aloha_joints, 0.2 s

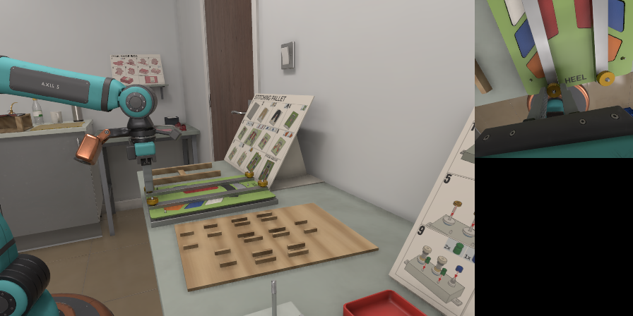R joints 30 -19 123 0 76 169, 399 -195 52, 0 0 -100, -32 -95 0, 26. Camera 112 -980 310, 58 78 -24, 79 -61 -4
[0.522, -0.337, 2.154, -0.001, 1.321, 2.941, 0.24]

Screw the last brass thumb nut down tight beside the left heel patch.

[0.523, -0.336, 2.155, -0.001, 1.320, 2.436, 0.37]
